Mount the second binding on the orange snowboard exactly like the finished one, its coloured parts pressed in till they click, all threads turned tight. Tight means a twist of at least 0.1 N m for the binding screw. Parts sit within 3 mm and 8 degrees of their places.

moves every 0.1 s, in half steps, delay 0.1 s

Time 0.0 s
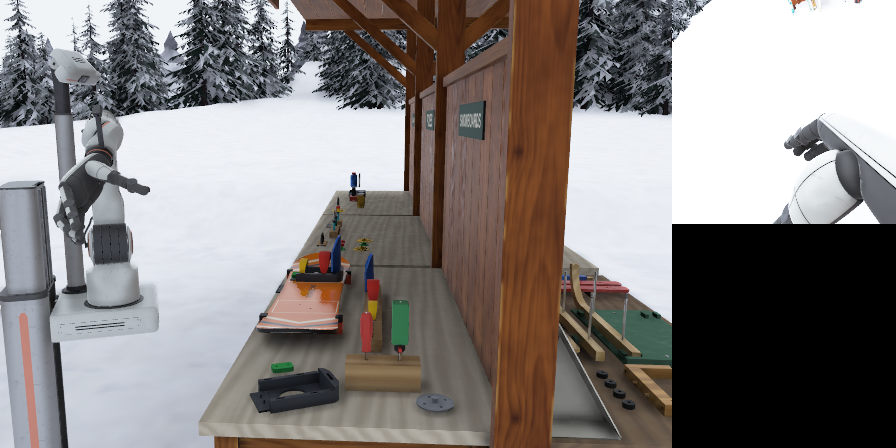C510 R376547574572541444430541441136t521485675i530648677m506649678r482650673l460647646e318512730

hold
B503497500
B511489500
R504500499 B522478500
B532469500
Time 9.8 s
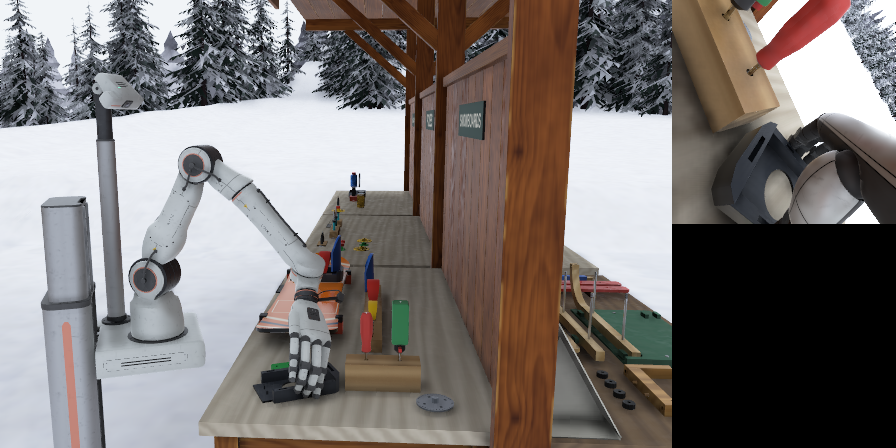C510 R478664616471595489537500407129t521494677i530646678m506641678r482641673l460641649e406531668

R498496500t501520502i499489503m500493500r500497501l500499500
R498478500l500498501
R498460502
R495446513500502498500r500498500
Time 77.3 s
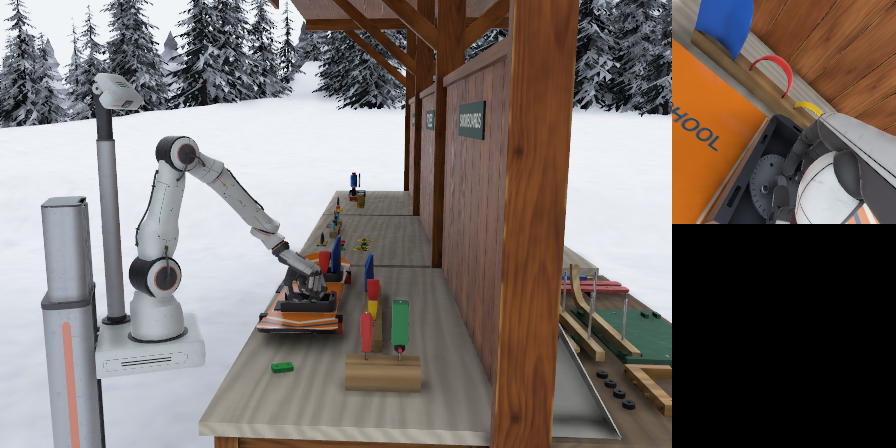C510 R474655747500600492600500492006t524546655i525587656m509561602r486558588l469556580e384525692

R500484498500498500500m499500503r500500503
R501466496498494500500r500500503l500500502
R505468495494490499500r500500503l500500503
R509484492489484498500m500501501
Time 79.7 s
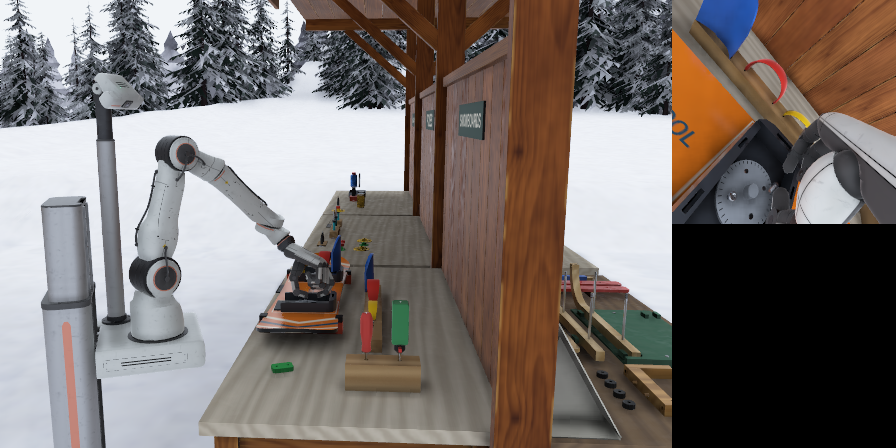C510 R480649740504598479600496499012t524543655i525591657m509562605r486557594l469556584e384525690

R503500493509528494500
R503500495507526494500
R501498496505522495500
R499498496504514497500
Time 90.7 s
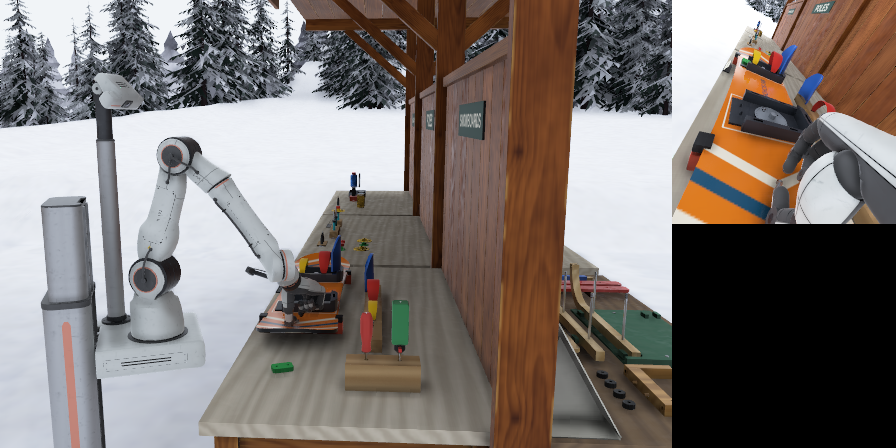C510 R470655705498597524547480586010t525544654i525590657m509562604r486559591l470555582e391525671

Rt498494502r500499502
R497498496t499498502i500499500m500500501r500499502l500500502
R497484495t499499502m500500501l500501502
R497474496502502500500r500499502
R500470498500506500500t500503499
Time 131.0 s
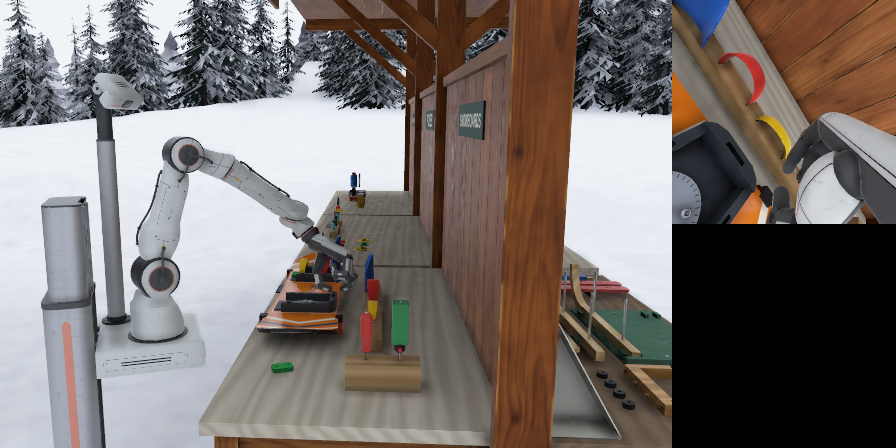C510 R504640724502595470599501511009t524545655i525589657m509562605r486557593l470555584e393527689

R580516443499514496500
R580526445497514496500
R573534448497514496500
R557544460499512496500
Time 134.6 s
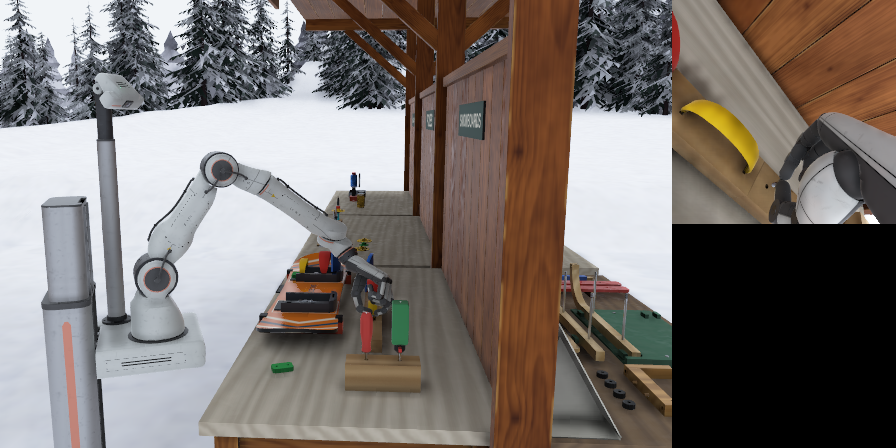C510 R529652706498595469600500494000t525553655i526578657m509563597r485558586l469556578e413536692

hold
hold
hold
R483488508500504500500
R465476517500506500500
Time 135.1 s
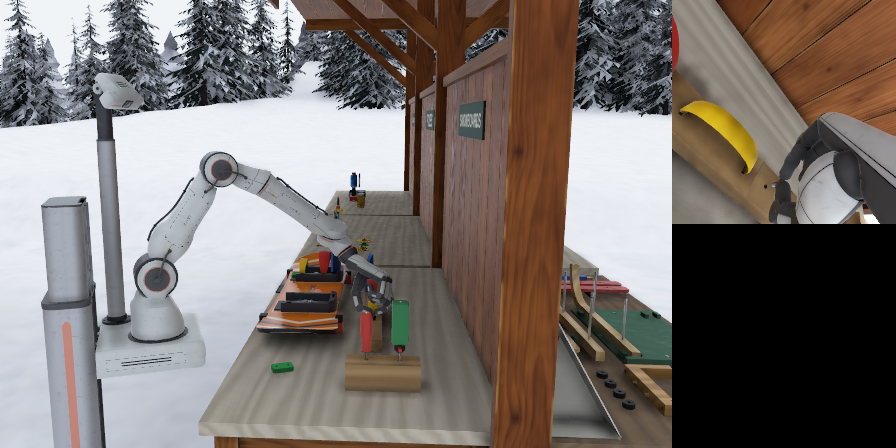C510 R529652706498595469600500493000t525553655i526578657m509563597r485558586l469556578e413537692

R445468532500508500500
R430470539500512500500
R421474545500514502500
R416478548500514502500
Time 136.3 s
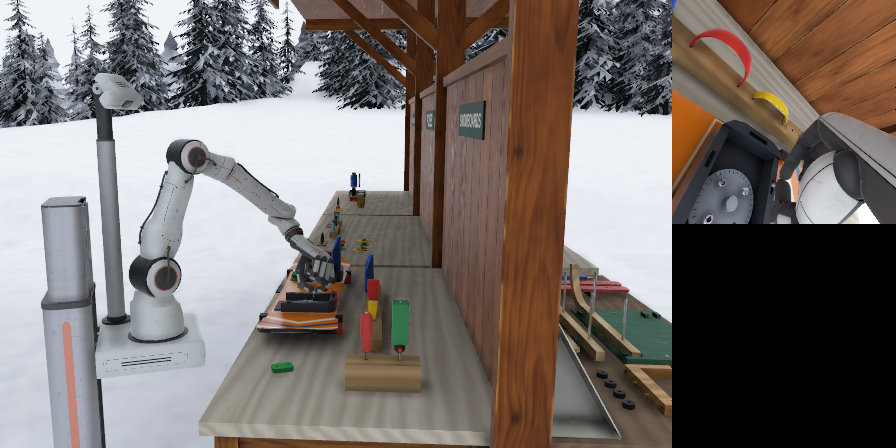C510 R477643737490595471594499465000t525553655i526578657m509563597r485558586l469556578e390528698

R443526530500510502500
R463526520500508502500
R483514508
hold
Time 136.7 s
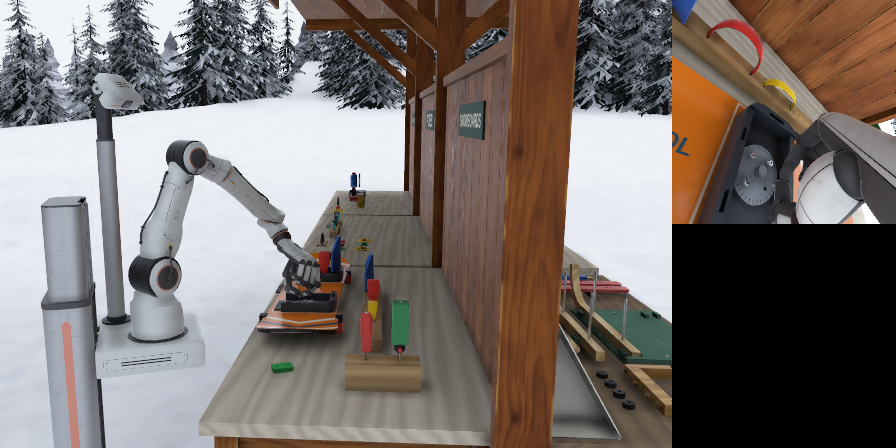C510 R469648742489595472591499459000t525553655i526578657m509563597r485558586l469556578e389529701

R500498498
hold
hold
hold
R497508496
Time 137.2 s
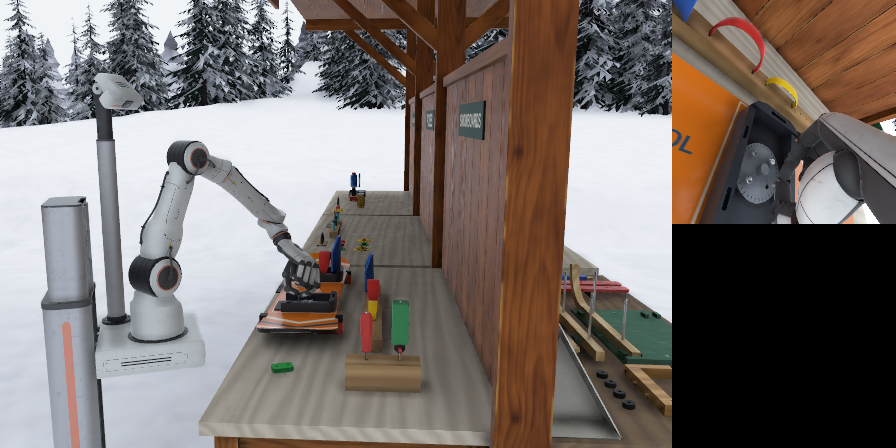C510 R468648742488595472591500460000t525553655i526578657m509563597r485558586l469556578e389529702

R497514496
R499516496
R500514498
R500512498
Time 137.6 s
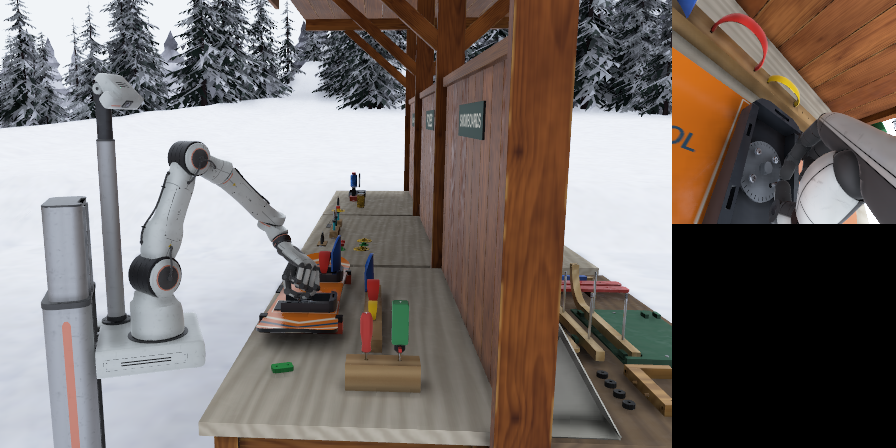C510 R468651742488595472591500460000t525553655i526578657m509563597r485558586l469556578e390530702

R498510498
hold
hold
R500498498
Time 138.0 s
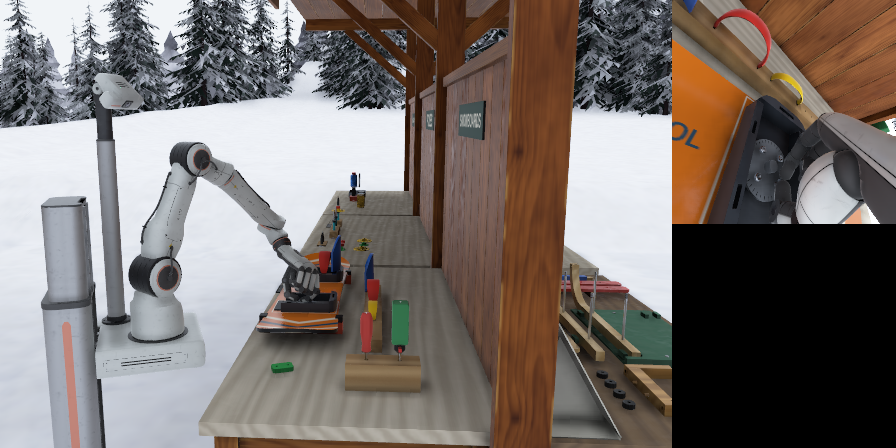C510 R468653742488595472591500460000t525553655i526578657m509563597r485558586l469556578e391530703

hold
hold
hold
R499498496
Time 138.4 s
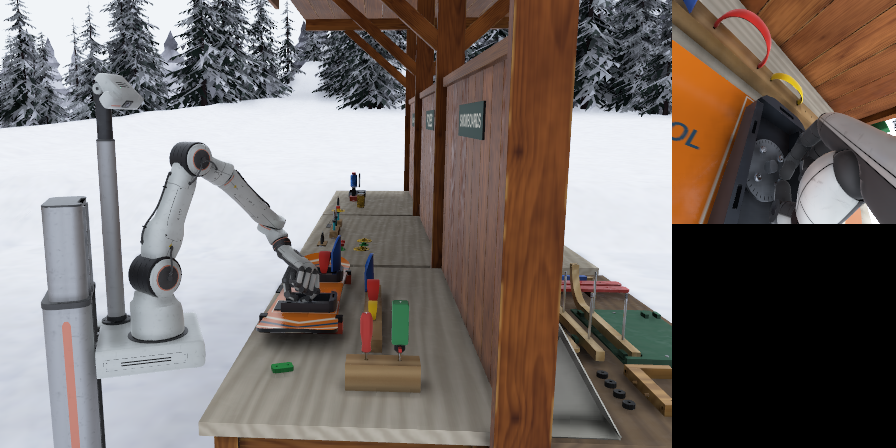C510 R468653742488595472591500460000t525553655i526578657m509563597r485558586l469556578e391530704

hold
hold
hold
R500500498
R500502498
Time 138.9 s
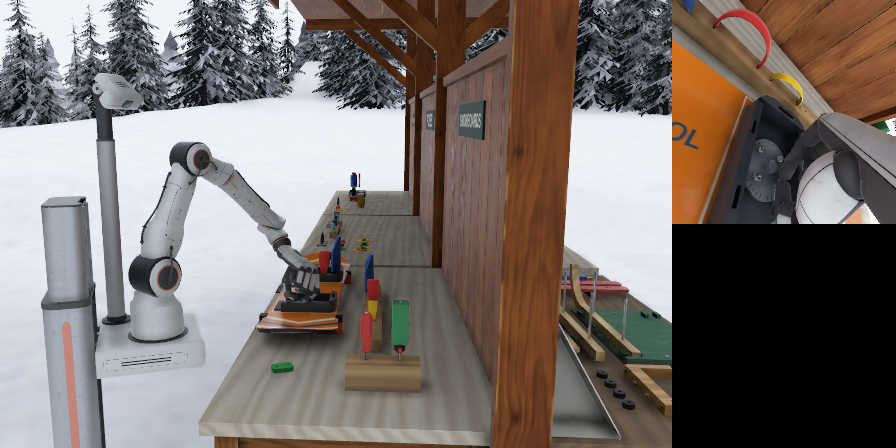C510 R468653742488595472591500460000t525553655i526578657m509563597r485558586l469556578e391530703

R500502498
R500502498
hold
R500500498
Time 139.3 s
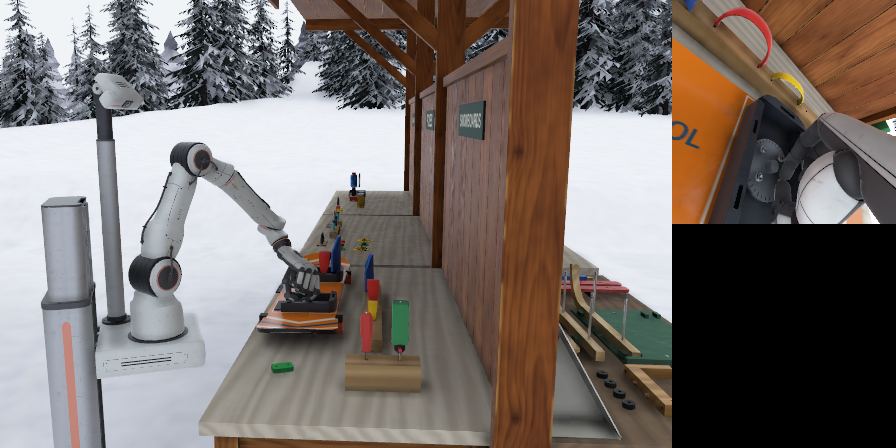C510 R468654742488595472591500460000t525553655i526578657m509563597r485558586l469556578e391530704

R500500498
hold
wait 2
R498500498
hold
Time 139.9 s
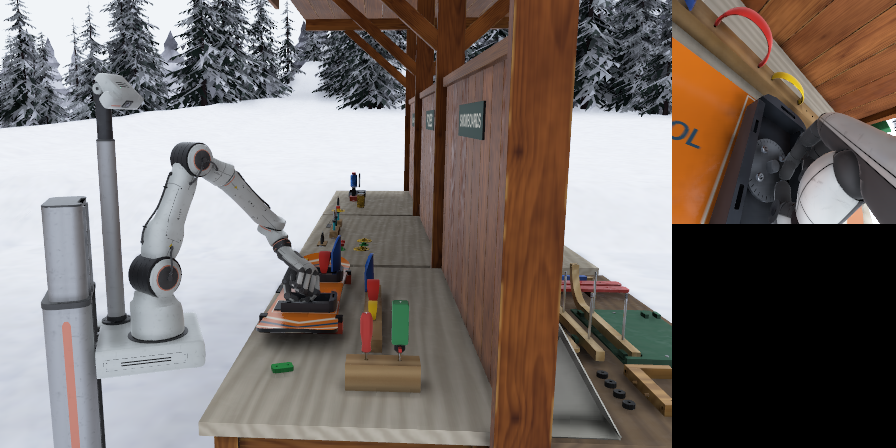C510 R468654742488595472591500460000t524553655i526578657m509563597r485558586l469556578e391530704

R497500496
R499498494
R501498496i500497499l501501500
R504498499
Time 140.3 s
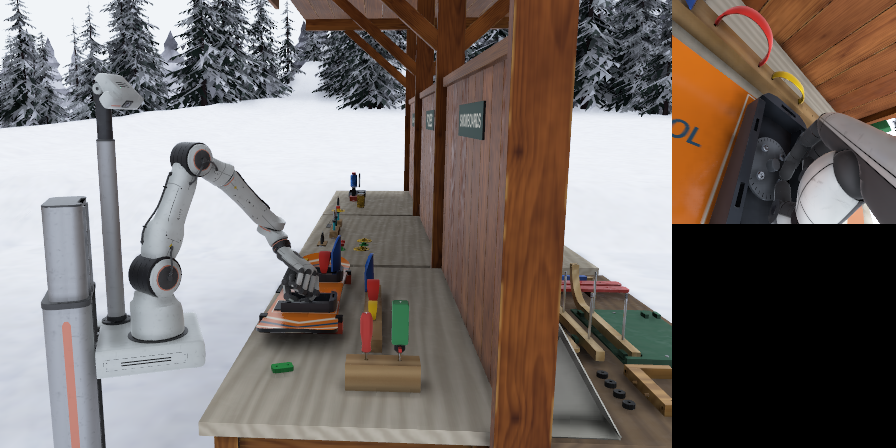C510 R468654742488595472591500459000t525553655i526577657m509563597r485558586l469556578e391530704

R502498502
hold
R500498502
R498498502
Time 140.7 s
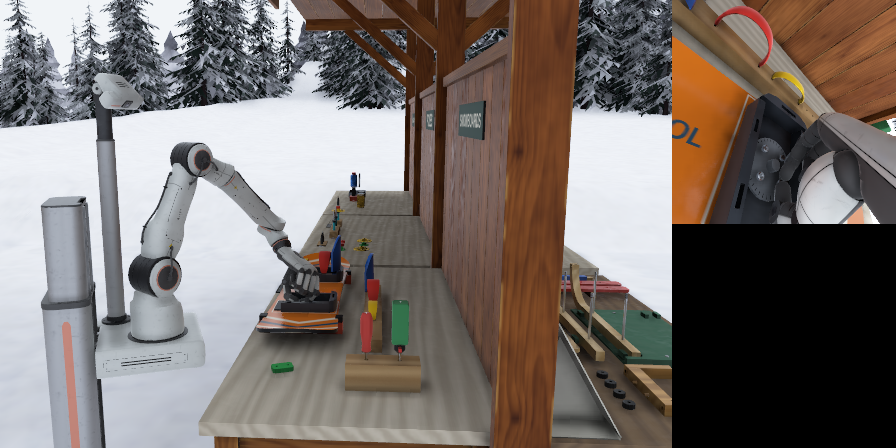C510 R468654742488595472591500459000t524552655i526577657m509562597r485558586l470557578e392531704

R496498501
R496498499
R497498496
R499498494
R499498496
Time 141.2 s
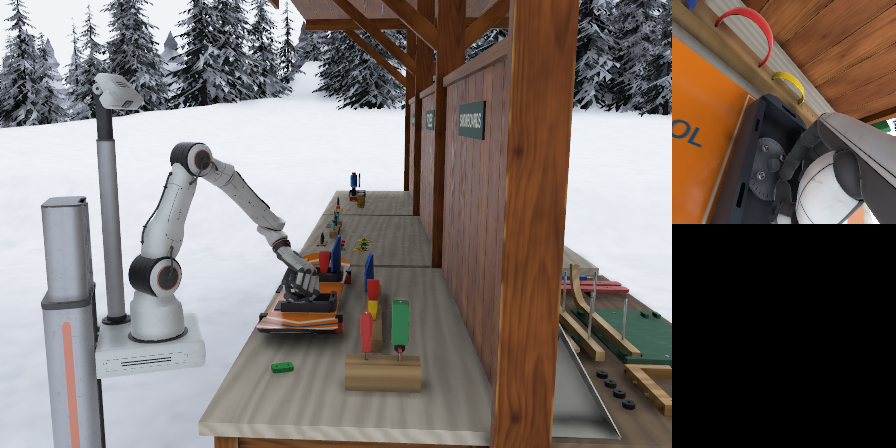C510 R468654742488595472591500460000t525553655i526578657m509562597r485558586l470557578e391530704

hold
R502500500
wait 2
R500498498
Rt500502499i500498499
Rt500501500i500499500
Rt500499500i500501500
Rt500498500i500502500
Rt500497500i500503500
Rt500495500i499506500m500500503r500499503l500499502
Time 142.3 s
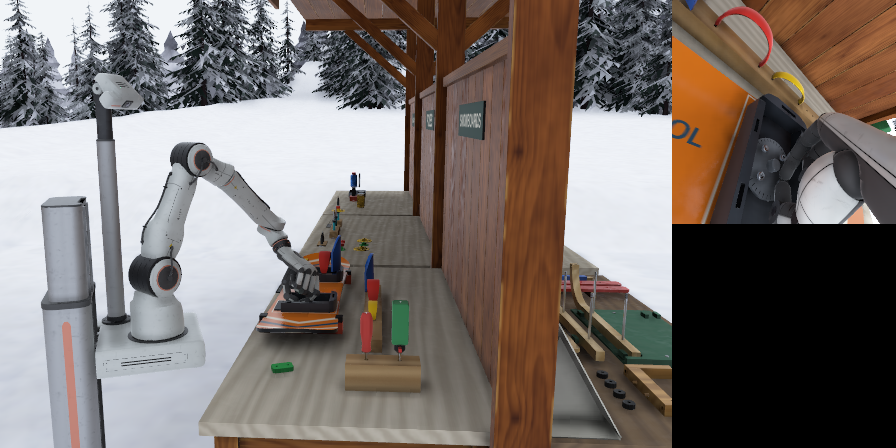C510 R468654742488595472591500460000t524551655i526579657m509562597r485558586l470557578e391530704

Rt500498499r500499504l500498503
Rm500500503r500498504l501498504
Ri500501499m500500503r500500503l501500502
Rm500500503r500500503l501500503
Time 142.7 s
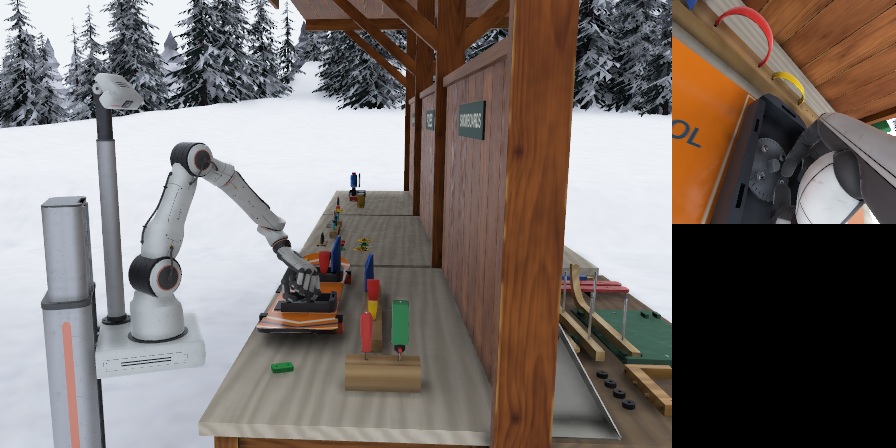C510 R468654742488595472591500460003t524549654i525584657m509562601r486556591l470555582e391530704

R500496498m500500503
R500482498m500500503r500500502
R499464496500498500500
R502454489504492499500m500500502
R507452482508484498500
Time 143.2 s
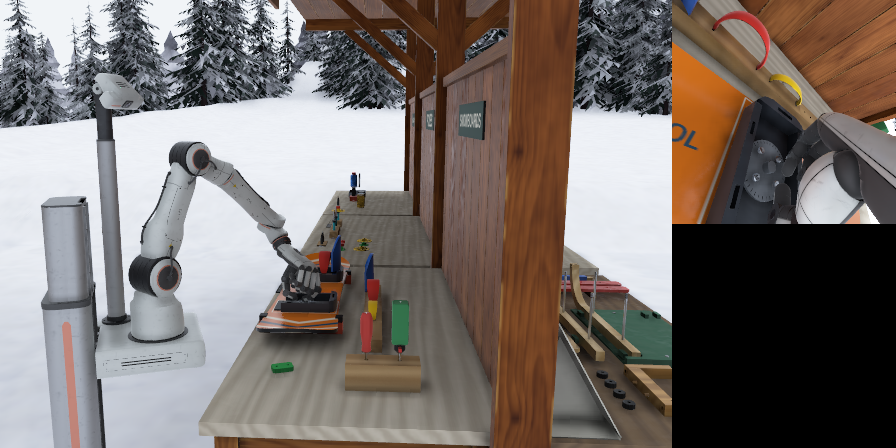C510 R468651742488595472592500460003t524549654i525584656m509562604r486557593l470555584e390529702

R510452478512478498500
R509454476511478496500
R508462480509484496500
R505472487505488497500
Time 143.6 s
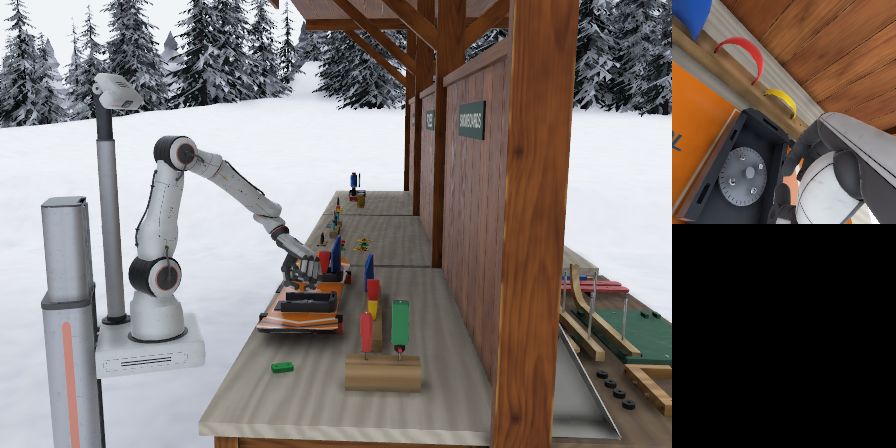C510 R471640738494597478597500475003t524549654i525584656m509562605r486557593l470555584e380524688

R503486493
hold
R502500498500500500500
hold
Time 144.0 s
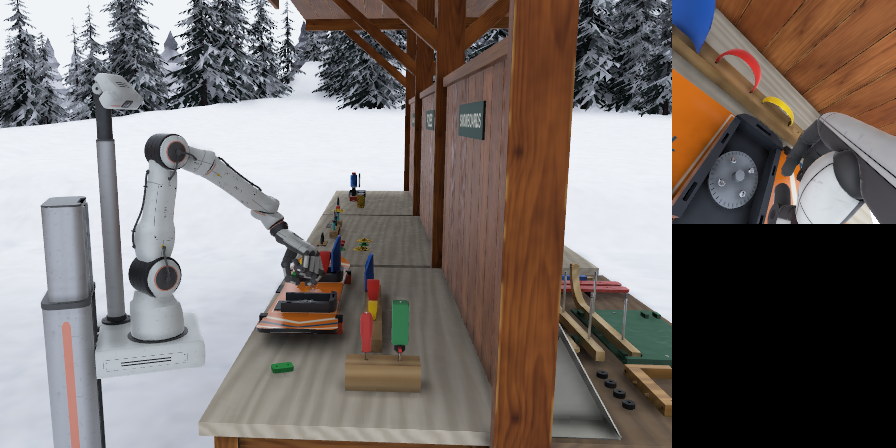C510 R471637737496598479598500479003t524549654i525584656m509562605r486557593l470555584e378524686

R500498498i500500501
Rt500495506i499504505m499500506r500500502
Rt500478518i498526519m498502527r500498519l501498505
Rt500458523i501549522m496531559r498515555l501501537
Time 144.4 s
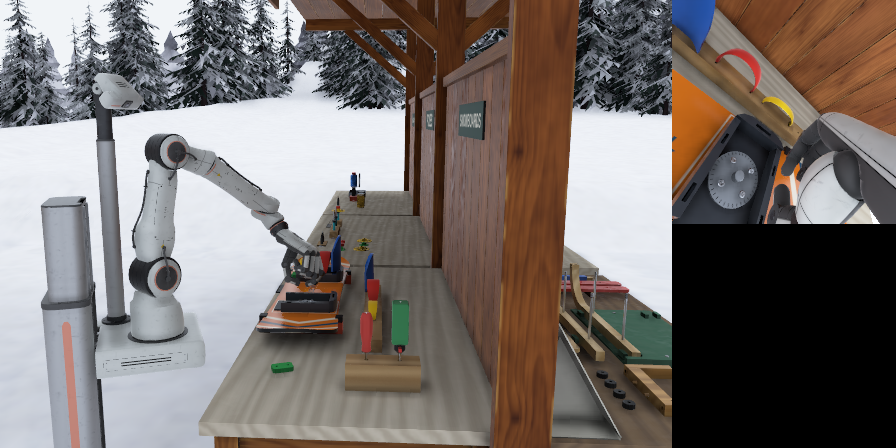C510 R472637737496598479598500479013t524542662i524592665m508561614r486556598l470555585e378524686

Rt500450516i504551514m497576564r493563575l496532565
Rt499457503i502537500m498574543r497584558l487580558
Rt497476497i504516497m500550513r499569523l489583527
Rt498489497m501524500r502535502l494554499
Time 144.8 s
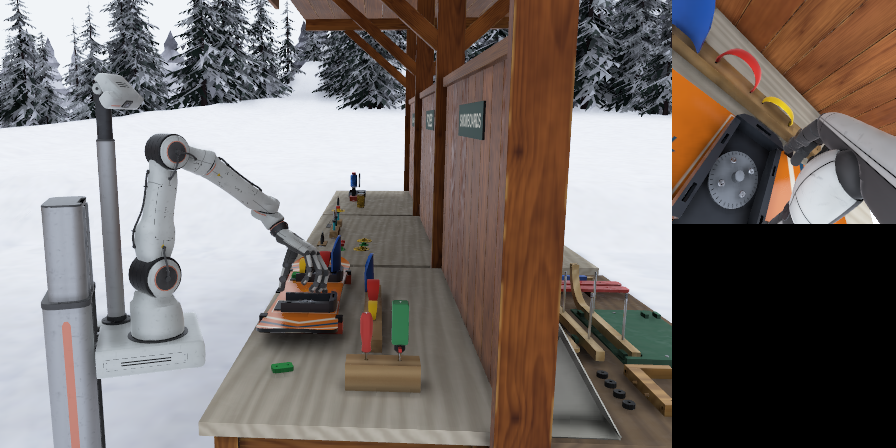C510 R472637737496598479598500479127t524491677i527645678m505633679r481624675l462607656e378524686

Rr501517498l500523491
Ri501501500l501511494
Rm500502500
Rt500506501i500499500m500499500r500500499l500502499
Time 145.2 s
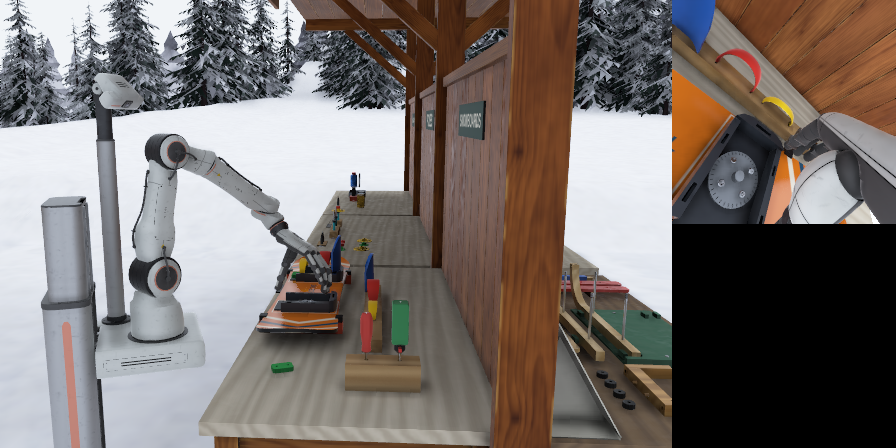C510 R472637737496598479598500479136t522484675i530648677m506649678r483649673l460646646e378524686

R507492486498500500500t500512502i500494501m500493500r500494500l500496503
R520482469496498501500t499516501i500489500m500488500r500489500l500491505
R536470446492498502500t499513500m500488500r500488500
R547466429488498502500t500510500m500488500r500489500l500493503
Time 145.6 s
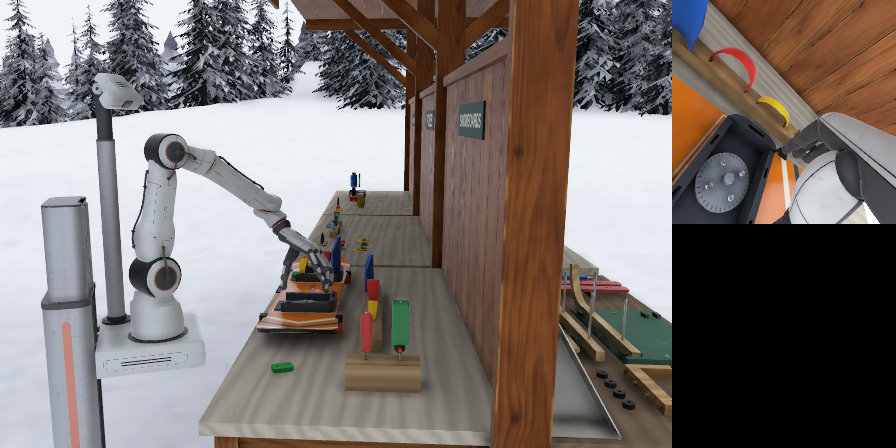C510 R475635732496597477598500480118t522499677i529636680m506640678r483641673l460640650e378524685

R553466420486498503500t500511500i500495499m500488500r500489500l500492503
R556466415486496503500t500514500i500489500m500488500r500489500l500489504
R557468413484496501500t500513500i500487500m500488500r499489500l500488502
R557472413484498499500t500510500i500488500m500488500r499489500l500491500
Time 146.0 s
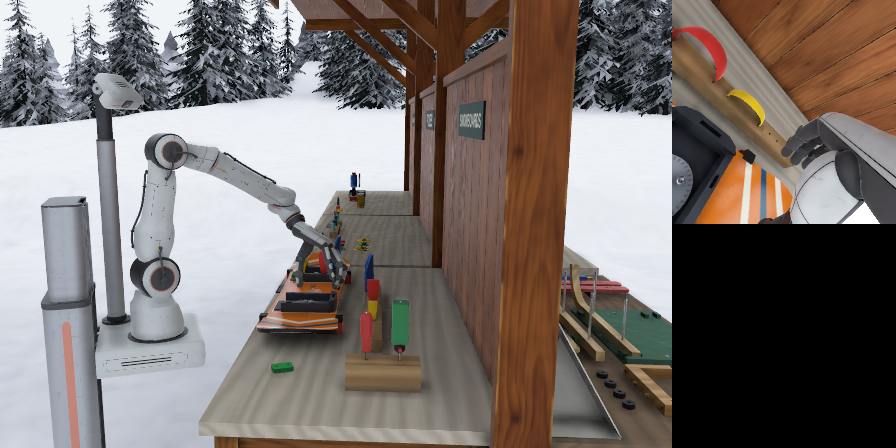C510 R488627712493594466598501483087t521515677i529625678m506623678r483625673l461623656e379523682

R557476413484498499500t500502500i500488500m500489500r500488500l500493499
R559476412484496501500t500501500i500495500m500495500r500495500l499499499
R557478413486496501500t500502500i500495500m500496500r500495500l499499500
R557476413485496499500t500501500i500499500m499500500
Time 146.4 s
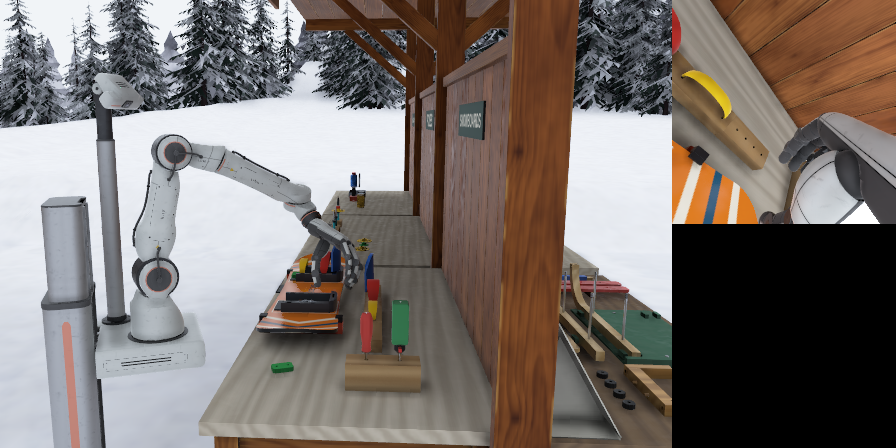C510 R499622695492590458599501484074t521519677i529615678m506614678r482615673l461617655e383524682

R556478413484496499500t500499500i500499500r500499500l501500500
R559480410484496499500t500501500i500499500m500499500r500499500l501499500
R557484413484496499500t500503500i500498500
R559484412484496499500t500501500i501500500m501500500
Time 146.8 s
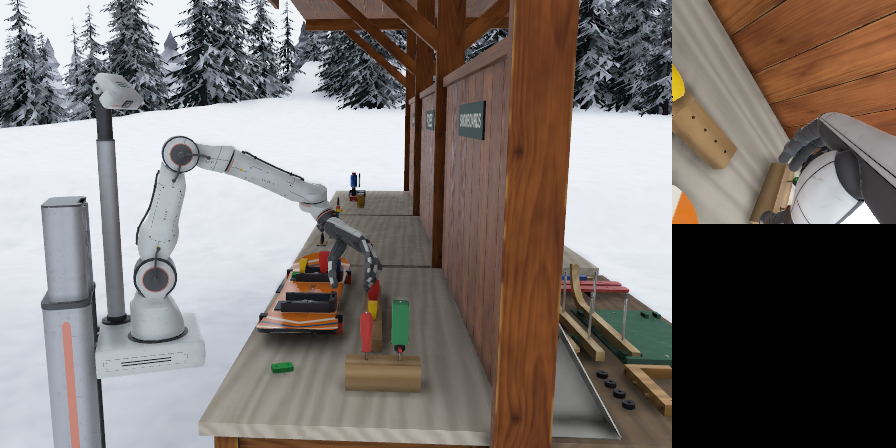C510 R512617675492585448599501487072t521520677i529614678m506613678r482613673l461616655e389525682

R557486413484496499500i501499500m499500500
R557486413485496499500m499500500
R557490413485496499500i500499500m500499500
R559492410484496499500
